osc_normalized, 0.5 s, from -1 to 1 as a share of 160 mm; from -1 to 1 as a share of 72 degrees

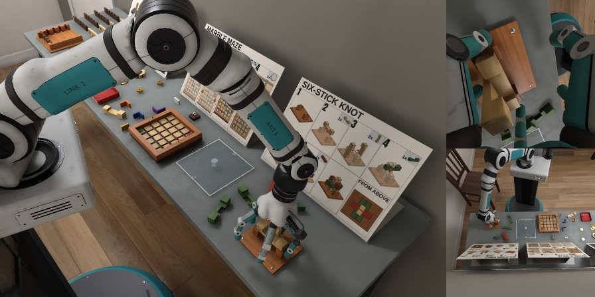R 524 -217 55, -30 -8 -95, -52 85 9, 122, tips 0 -69 147, 66 -22 147, 40 56 147, -41 56 147, -66 -22 147. Base. Camera 210 -630 862, 31 66 -69, 91 -42 0

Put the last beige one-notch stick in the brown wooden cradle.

[0.045, 0.008, 0.045, 0.000, 0.000, 0.000, -0.55, 0.000, 0.000, 0.000, 0.000, 0.000, 0.000, 0.000, 0.000, 0.000, 0.000, 0.000, 0.000, 0.000, 0.000, 0.000, 0.000, 0.000, 0.000]
